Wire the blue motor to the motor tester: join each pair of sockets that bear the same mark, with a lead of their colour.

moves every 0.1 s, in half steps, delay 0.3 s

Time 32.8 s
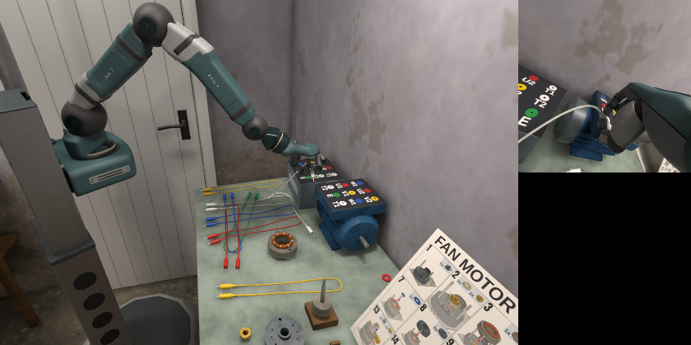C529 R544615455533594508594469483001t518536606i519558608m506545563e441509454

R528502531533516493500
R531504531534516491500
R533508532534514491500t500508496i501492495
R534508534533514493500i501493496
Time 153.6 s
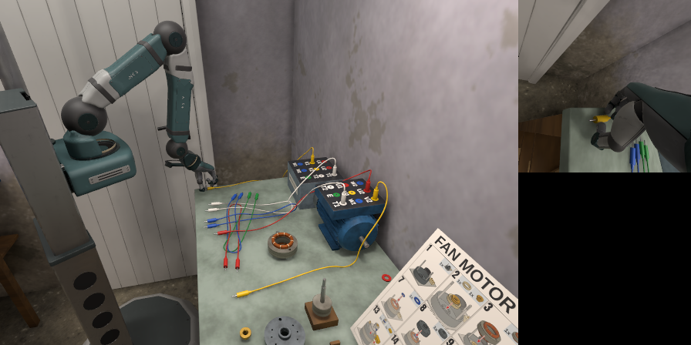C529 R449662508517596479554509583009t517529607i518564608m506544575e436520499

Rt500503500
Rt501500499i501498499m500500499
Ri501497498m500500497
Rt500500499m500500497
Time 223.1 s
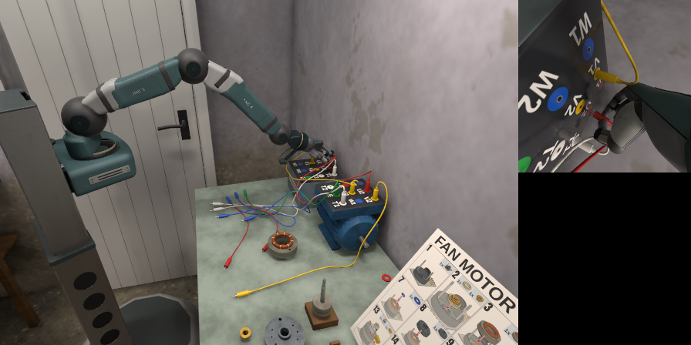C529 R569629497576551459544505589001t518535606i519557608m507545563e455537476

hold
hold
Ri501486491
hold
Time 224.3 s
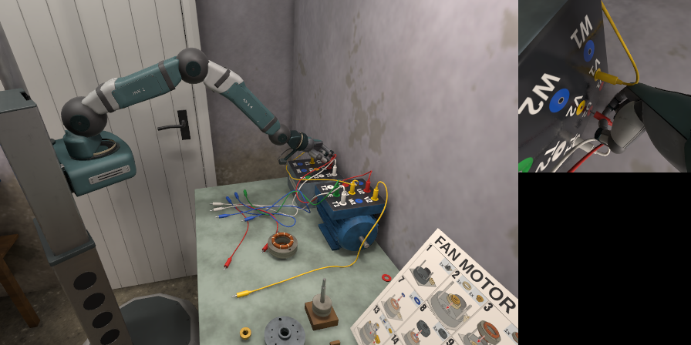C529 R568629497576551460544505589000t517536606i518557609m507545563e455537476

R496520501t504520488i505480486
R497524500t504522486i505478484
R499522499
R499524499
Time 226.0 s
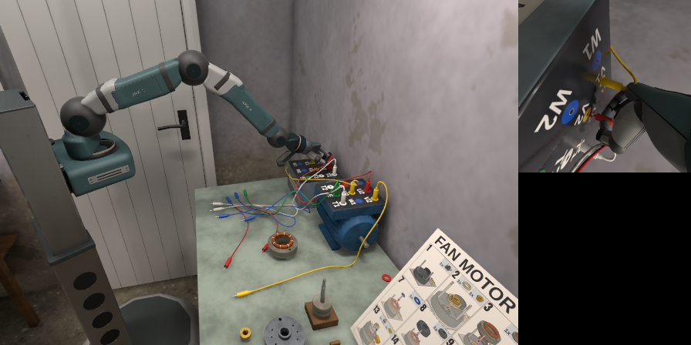C529 R567632498576552460544504590000t514536606i518557609m507545563e456539477

R503524497
hold
R501526496
R501528496
hold
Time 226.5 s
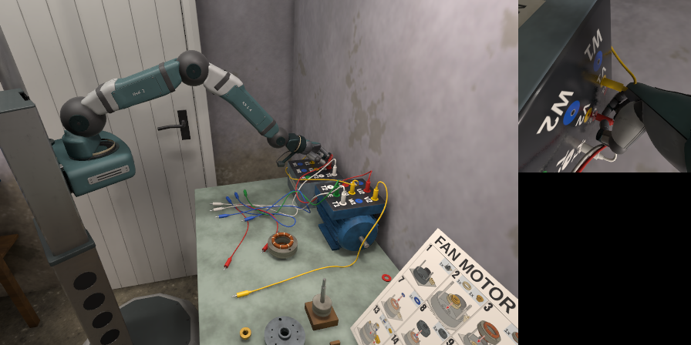C529 R567632498576552460544503590000t514536606i518557609m507545563e456539477

hold
R504504501500500500500
hold
hold
hold
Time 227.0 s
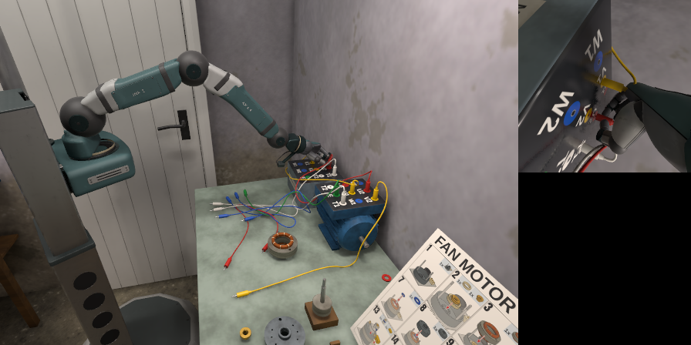C529 R567632498576552460545503589000t514536606i518557609m507545563e456539477

R501502501500500500500
hold
hold
hold
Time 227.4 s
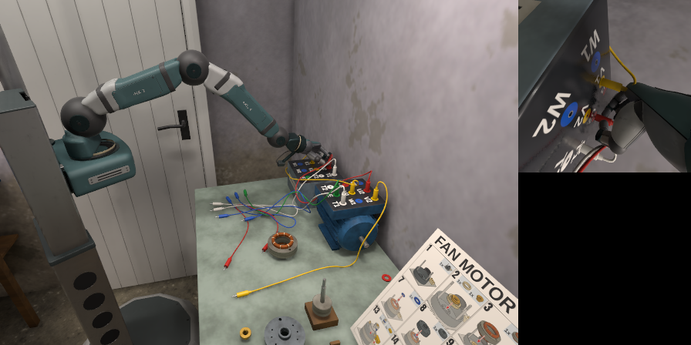C529 R567632498575552461545503589000t515535607i519556609m507545563e455538477

hold
R503510500t503513493i502489492
R501522496496498499500t500499500i500499500
R500530494493498499500t500498500i499502500
Rt501496501i497504500
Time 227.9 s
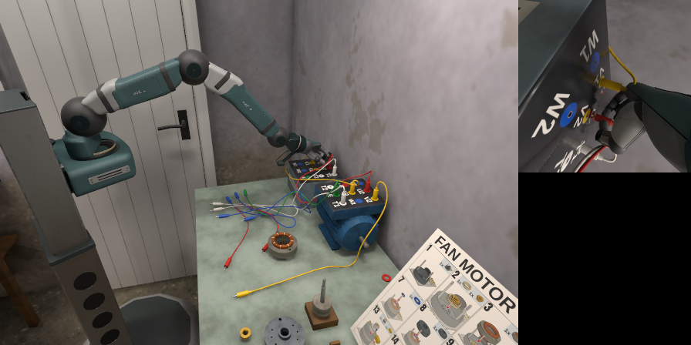C529 R567631498575553461545502589001t515535607i520556609m507545563e456538477

Rt501493500i498510500m500499503
R504520490t502494500i498507499m500499507
Rt503495499m500498507
R504518487t502502500m500500506
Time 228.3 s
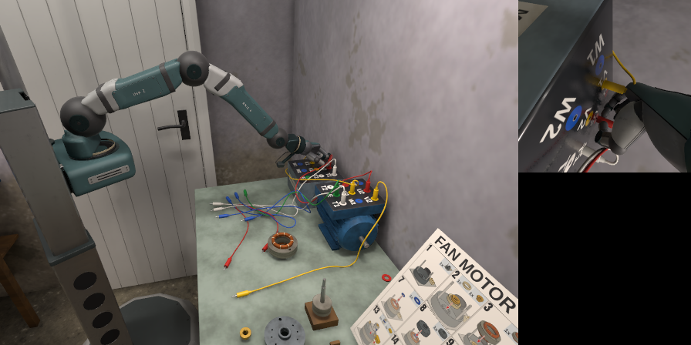C529 R567633499575553461544503590006t515531607i519558609m507545563e456539478

R506508483499502496500t501504500m500500505
R507490482504506496500
R508472480508508497500t500503499i500499499
R508460480511510497500
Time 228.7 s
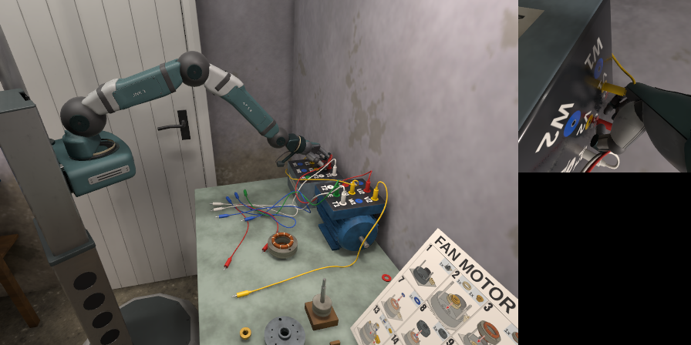C529 R567633500575554461544503590012t517527607i517564608m507543571e456539478

R506462483513508499500t500502499
R504470490510506499500
R504482493507504499500
R501492496t500499500
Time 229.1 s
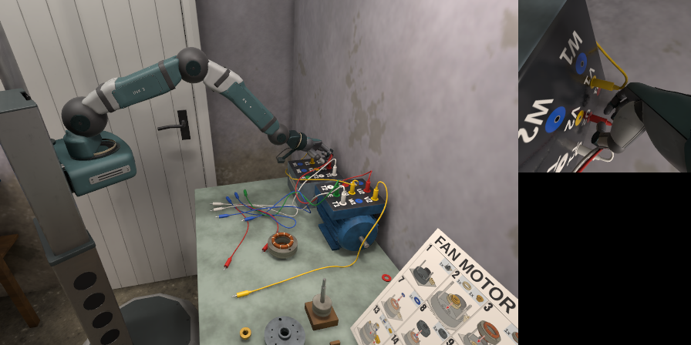C529 R567628498573557462549496587008t517530606i518564608m507543574e454535476

R500498497
hold
hold
R497500500t500504500i500495500
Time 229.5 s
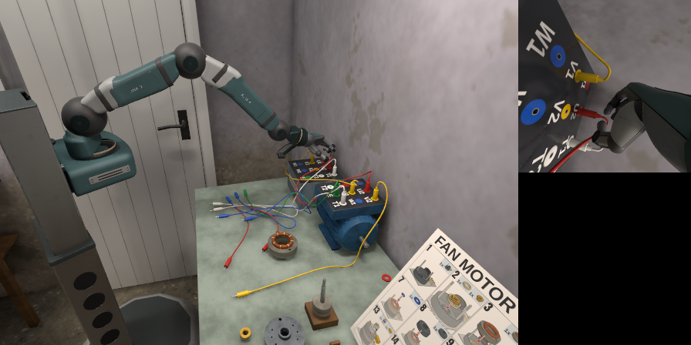C529 R568624497572558462551492585008t517531606i518564608m507543574e454533476

R496502501
R496502501t500504500i501495500
R496502501i501495500
Rt500502500i501495500
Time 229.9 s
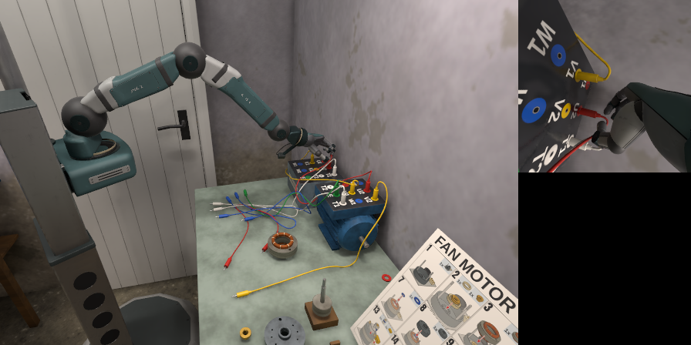C529 R567624497572558462551492585005t518532606i518561608m507543574e454533476

Rt500497500i500495500
Ri500495500
Ri500495499
Ri501495499
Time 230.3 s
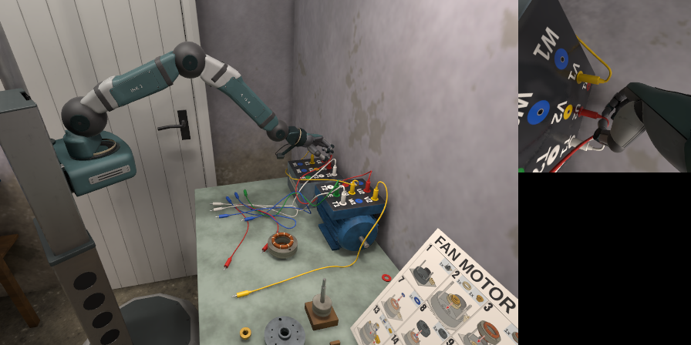C529 R567625497572558462551492586000t518535606i519555608m507543574e454533476

Rt500502500i500498499
Rt501508497i502493495m500500499
R501502499t502516492i503486489m500500497
R504506499t503522486i504479482
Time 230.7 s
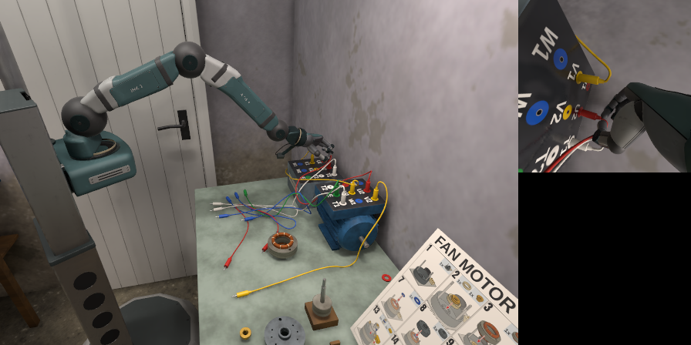C529 R567625497572558462551492586000t517533606i519552608m507543574e454533476

R503512497t503522486i504478481m500500497
R503518497m500500497
R503526497m500500497
R503532497t504521486m500500497
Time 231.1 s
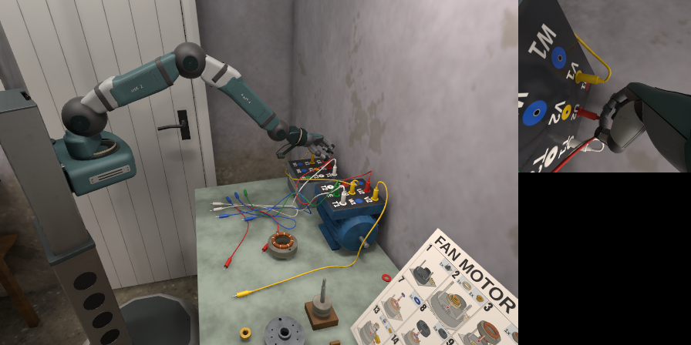C529 R568625497572558462551491585000t518538604i520551607m507543571e454534476

R501534496i506477481m500500497
R501536496t504519488i505479483m500500497
R501536496499500504500t504519489m500500497
Rt503517491i504481486m500501498
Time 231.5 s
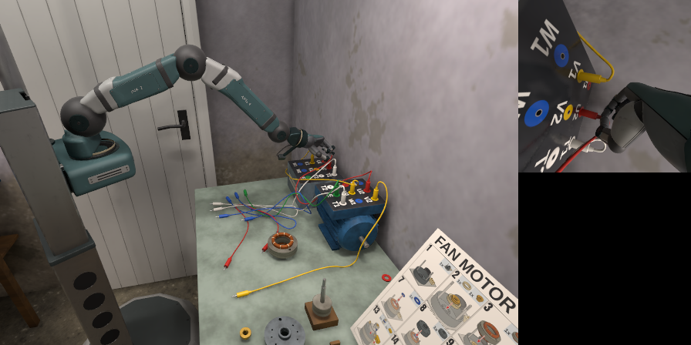C529 R568625497573557462551491585000t517540603i519550607m507544567e455535476

Rt503514493i504483488
Rt502512494i503485490m500501500
R506506500500500500500t502509496i503487492m500500502
Rt502507498i502489494
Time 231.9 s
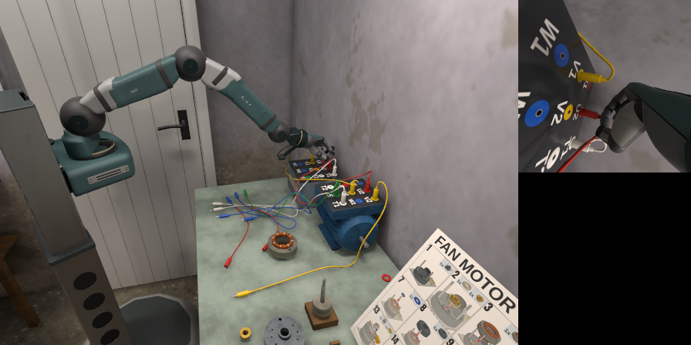C529 R568626497573558462551491585000t517540603i519550607m507544564e455536476

Rt502506498i502491495m500499503
Rt501505499i501493496
R504508499t501502500i501495497m499500503
R503502500i500496497
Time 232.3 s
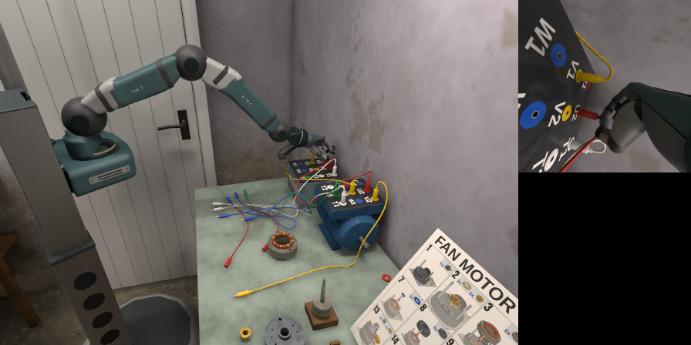C529 R568625498572558463551491585000t517538604i519550608m507544566e454535476

Ri500495497m500500502
Rt501502500i501496497m500500502
Rt501503500i501495497
hold
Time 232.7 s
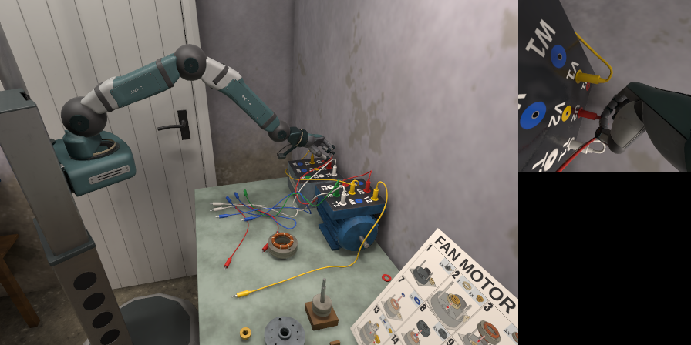C529 R568625498572558463551491585000t517537605i520550608m506544569e454535476

R500500500
Rt501502500i501496497
R503500500t501503500i501495497
Rt501503499
R503506497
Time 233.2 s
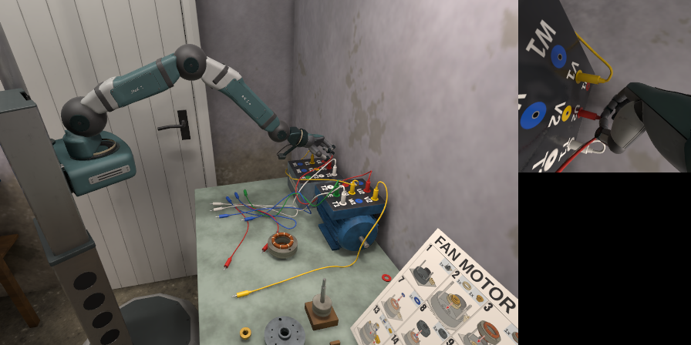C529 R568625498572558463551491585000t517537605i519550608m506544570e454534476

R503524494499500501500t501500500i500501498m500500502
R501536493t501496502i499509500
R501538493t501493504i498513501m500499503
Rt503491505i498512501m500500502
Rt506490506i499506500m500500502
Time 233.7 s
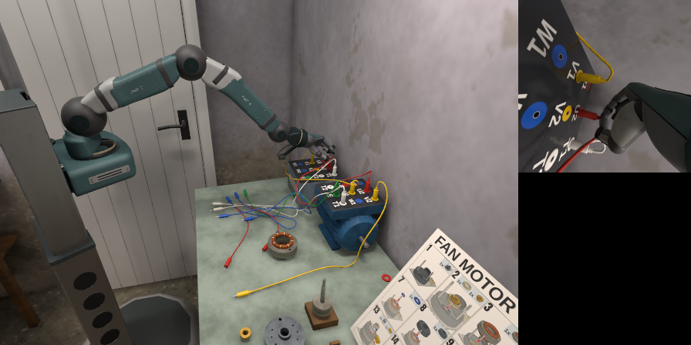C529 R568626497573557463551491585000t516538603i519552607m506544571e455536476

R501502499500500500500t503494502
hold
Rt501498500i500499500m500500502
hold
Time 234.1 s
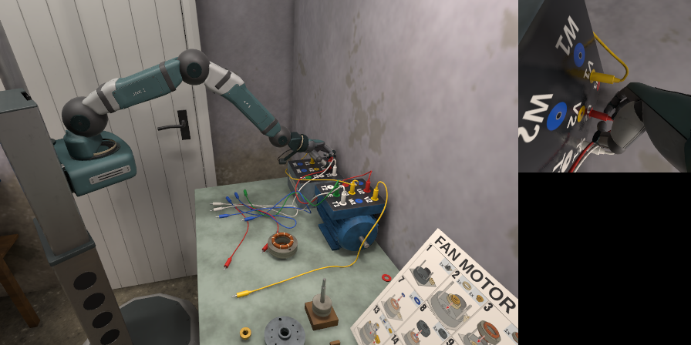C529 R568630497572558462552492585010t518529607i518564608m506543573e456538476

R497500503t500500499
R489496506500498500500t500501500m500501502
R476488513t499501500
R455472523500494500500t499502500
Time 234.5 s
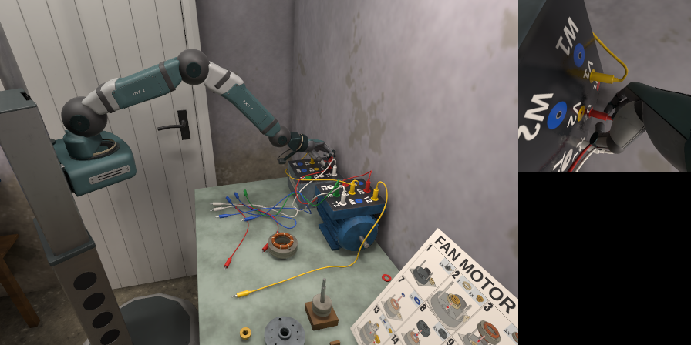C529 R568630497572558462552492585011t519527607i518564608m506543574e455537476

R439460521501496501500t499502499m500500499
R434464493508504506500
R438476458516512510500
R445496431520520514500
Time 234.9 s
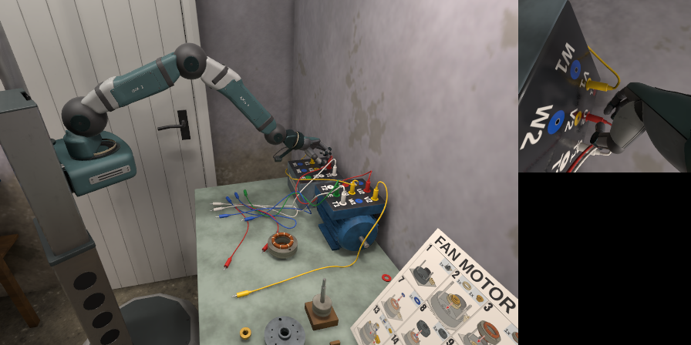C529 R561626500573558464549492587010t518529607i518564608m506544575e451528477

R453514417523526514500
R456522411523528514500
R456524411523528514500
R455522412523528514500
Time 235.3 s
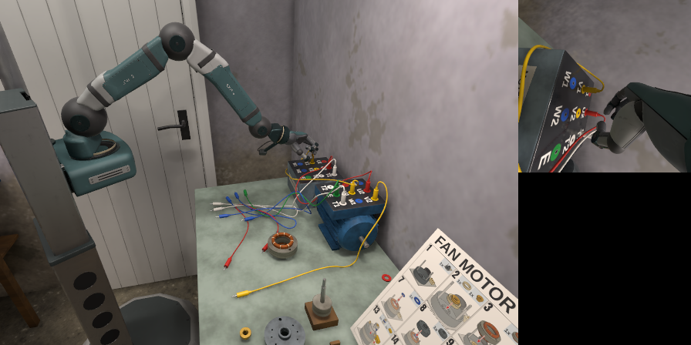C529 R548623491565568464559486580009t518530606i518563608m506544574e446518472

R456522414521530513500
R459522414521530510500
R459520414521530510500
R459520417521530510500
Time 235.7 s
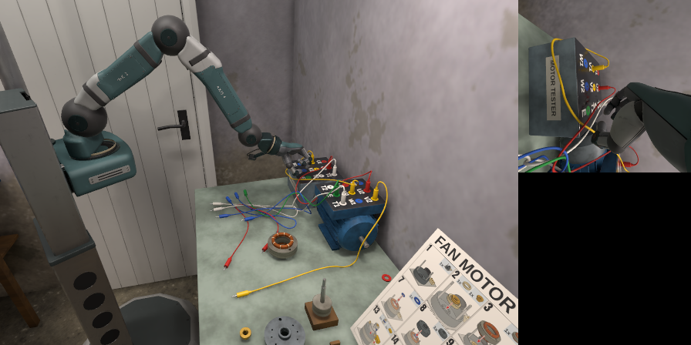C529 R536629471548581465577480560009t518530606i518563608m506544574e445515464

R459522417520530508500
R460522418520532508500
R459520419521532507500
R459518419520532506500
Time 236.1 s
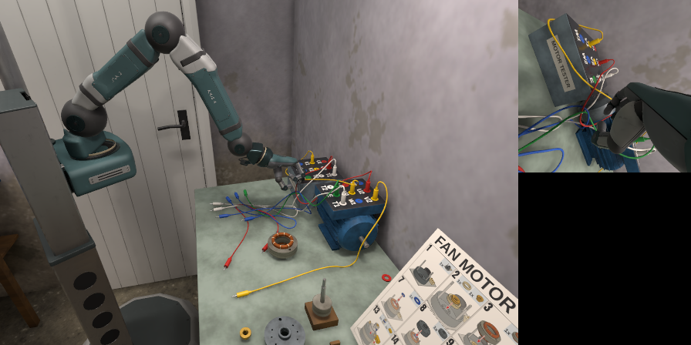C529 R528633456537588469588477541009t518530606i518563608m506544574e444513456

R460520421518532504500
R462520422518532504500
R460520424518532504500
R460520424518532504500
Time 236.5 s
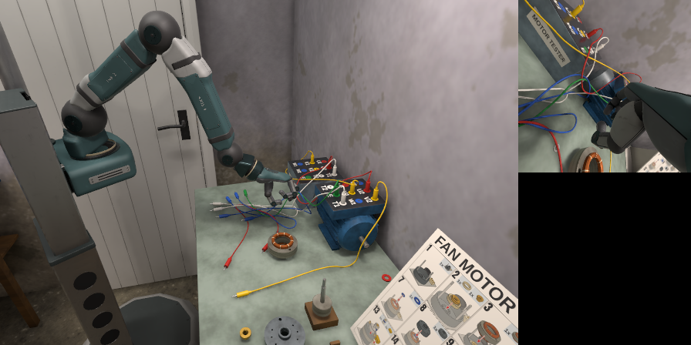C529 R518638437525594477597477512009t518530606i518563608m506544574e443513448

R460520424518532504500
R460520424517534503500
R459520425518534501500
R460520427518534501500
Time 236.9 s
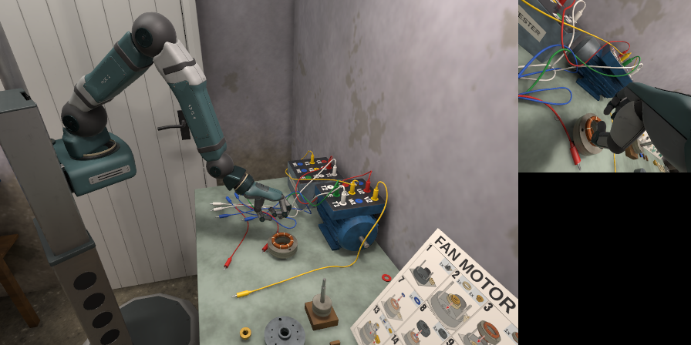C529 R510642424519597484597480489009t518530606i518563608m506544574e442514439

R460518427517534500500
R460518427516532501500
R460520427516532501500
R460520427516534499500
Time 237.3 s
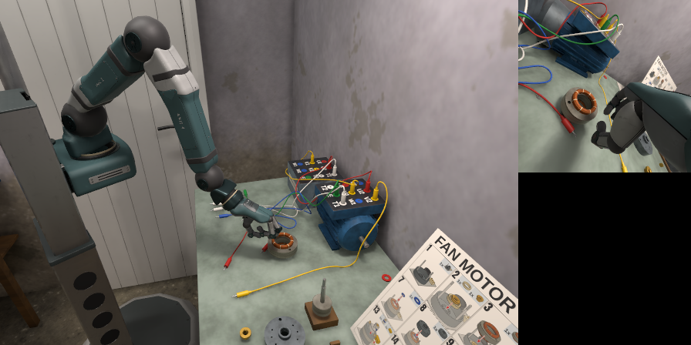C529 R502647409515599494591484462009t518530606i518563608m506544574e440516430

R459518428516534499500
R459518428516534499500
R459520428516534499500
R459520428514534497500
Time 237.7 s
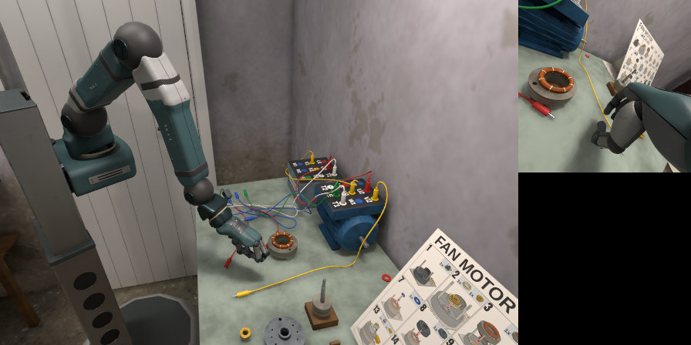C529 R494651395515599502579490439009t518530606i518563608m506544574e438518421

R460518432514532497500
R467514445511526497500
R477508460507518499500
R487504482
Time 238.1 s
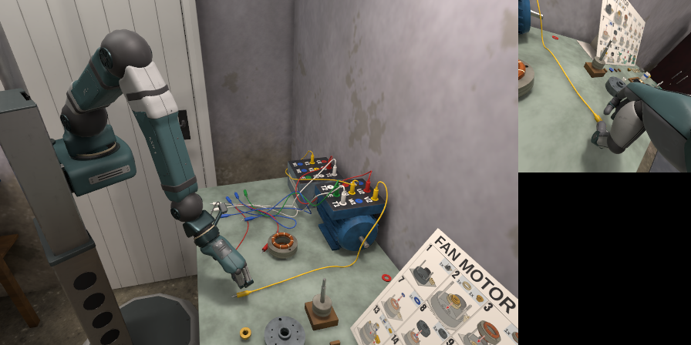C529 R485655379518598511559498419009t518530606i518563608m506544574e434522412

R496502493500502500500
hold
hold
R508502506500498500500
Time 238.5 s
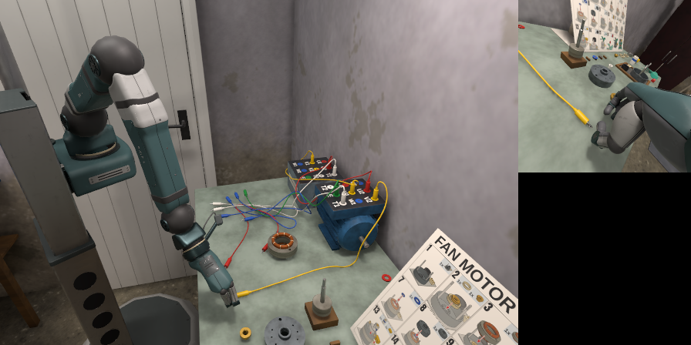C529 R482657374520597512552500414009t518530606i518563608m506544574e432523409

R520506514500496500500
R533512524500492500500
R538518527500492500500
R533522521500492500500
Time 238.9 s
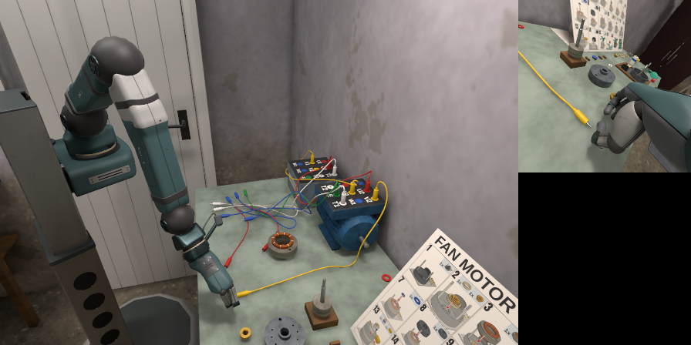C529 R483657375520597513553500415009t518530606i518563608m506544574e434523409

R520526514
R510522507
R504516504
R501506501
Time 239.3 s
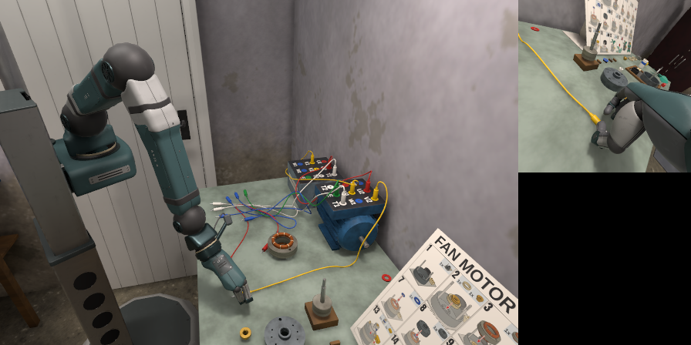C529 R490661379519597514557500418009t518530606i518563608m506544574e438528411

R500502500
hold
hold
Ri500499500
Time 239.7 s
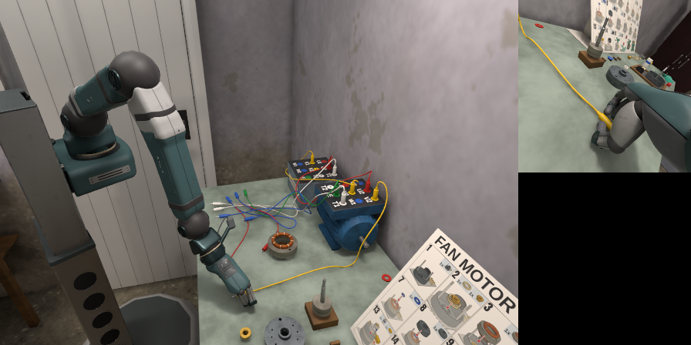C529 R491664380519597514558500418008t518530606i518563608m506544574e439530411

Rt500503499i501497499m500500498
R500500500499496501500t500502499m500500497
R500500500494490506500t500502499i500498499m500500497
R500498500492484509500t500502500i500498500m500500497
R501498501490482510500t500499501i500500501m500500503
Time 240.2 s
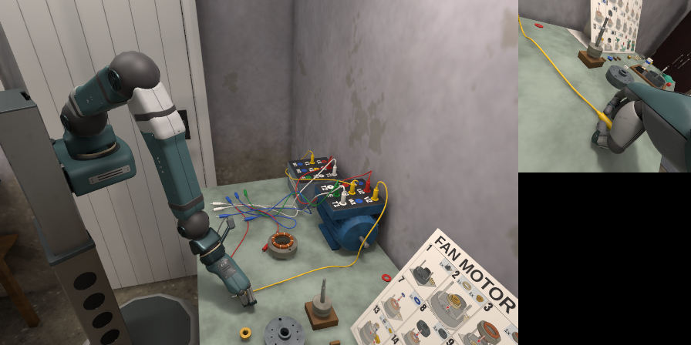C529 R491664380519597514558500419006t518532606i518561607m506544572e439530411

Rt500502500i500498500m500500502
R500500500t500504498i500496498m500500498
Rm500500497
R500500500t500504499i501496499m500500497
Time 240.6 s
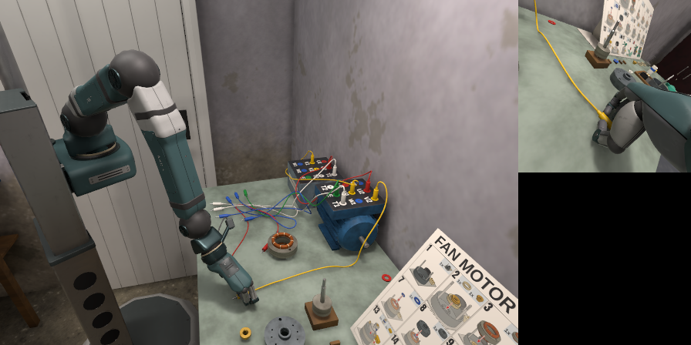C529 R490664380512599510566499425003t518533606i518560607m506544573e439529411

Rt500503500m500500497
Rt500502500i500497500m500500497
Rt500503499i500497499m500500497
Rt501507497i501493497
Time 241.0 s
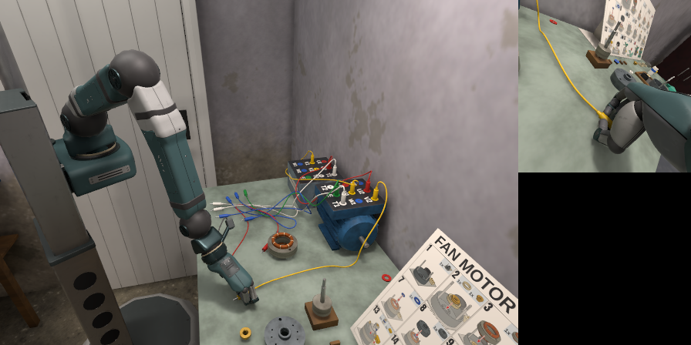C529 R490664380512599510566499425001t518535605i519558607m507544569e439529411

Rt502512494i502489494m500501498
Rm500501498
Rt501512494i502489494m500501498
R500502500
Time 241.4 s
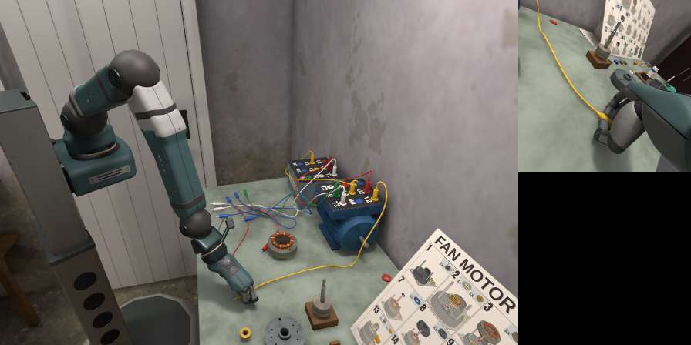C529 R490664380512599510566499425000t518536605i519557607m507544565e439529411

Rt502512494m500500499
hold
hold
hold
